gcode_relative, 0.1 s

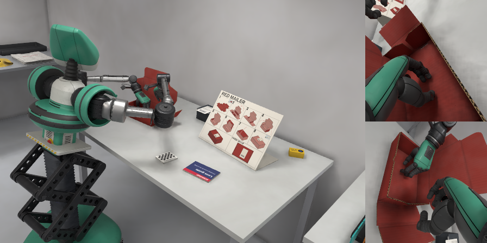R 576 -144 147, 25 -10 -96, 42 91 2, 17, tips 17 25 106, 17 70 108, 6 44 74, -10 40 66, -21 39 60. L 586 24 23, -3 0 -100, 0 100 0, 26, tips 15 -26 124, 23 -67 126, 6 -67 125, -10 -41 66, -21 -39 59. Base. Camera -775 -1327 858, 73 55 -42, 62 -78 6

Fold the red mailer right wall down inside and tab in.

T1 G91 G1 X-0.3 Y-1.5 Z1.7 A0.4 B1.5 C-0.9 S17.4
T2 G91 G1 X-0.2 Y0.0 Z-0.3 A0.0 B0.0 C0.0 S25.7
